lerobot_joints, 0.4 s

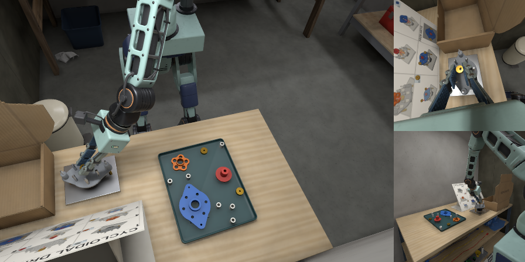R joints -1 39 -22 106 -49 29 -72, 521 -312 113, 10 -62 -78, -99 -15 0, 20. Torso joints 364. Base. Camera 905 -142 806, -51 21 -83, 27 96 8
{"j1.pos": -0.9, "j2.pos": 39.0, "j3.pos": -22.3, "j4.pos": 105.6, "j5.pos": -48.5, "j6.pos": 29.4, "j7.pos": -72.0, "grip.pos": 14, "t1.pos": 364.2, "forward.pos": 0.0, "left.pos": 0.0, "turn_left.pos": 0.0}

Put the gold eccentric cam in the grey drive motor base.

{"j1.pos": -1.1, "j2.pos": 39.9, "j3.pos": -22.6, "j4.pos": 105.5, "j5.pos": -48.8, "j6.pos": 28.7, "j7.pos": -71.3, "grip.pos": 0, "t1.pos": 364.1, "forward.pos": 0.0, "left.pos": -0.1, "turn_left.pos": 0.0}
